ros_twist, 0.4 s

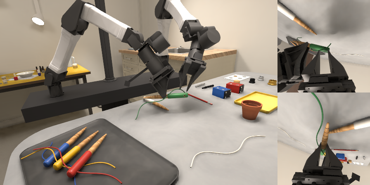R 396 100 74, 40 42 -81, -84 52 -15, 15. L 420 188 97, 36 -58 -73, 55 76 -34, 26. Camera 899 -231 312, -86 38 -34, 43 90 -6

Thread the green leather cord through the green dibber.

right_twist: {linear: {x: 0.000, y: 0.000, z: 0.000}, angular: {x: 0.00, y: 0.00, z: 0.00}}
right_gripper: {position: 0.010}
left_twist: {linear: {x: 0.007, y: 0.005, z: -0.044}, angular: {x: 0.00, y: 0.00, z: 0.00}}
left_gripper: {position: 0.026}
